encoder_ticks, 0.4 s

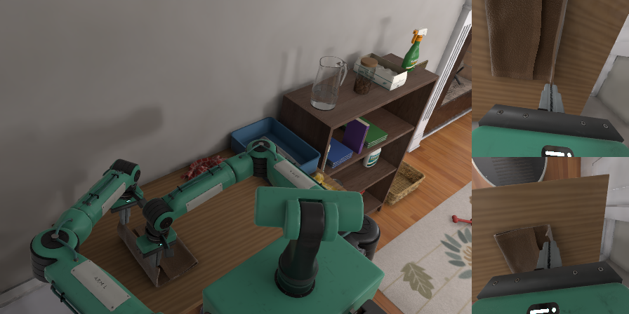R joints 86 9 -94 100 84 -77 91, 488 110 111, 0 17 -99, 0 99 17, 2. L joints 93 17 -105 71 91 -86 -126, 697 109 111, 0 18 -98, 0 98 18, 2. Torso joints 656. Base. Camera -177 371 1158, 57 -49 -66, -62 -78 4
3023,2153,980,3183,3008,1178,3080,2,3109,2242,857,2859,3084,1069,611,2,656,0,0,2048

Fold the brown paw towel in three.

2991,2274,999,3275,2981,1256,3050,0,3117,2130,813,2779,3082,1016,636,0,657,0,0,2048
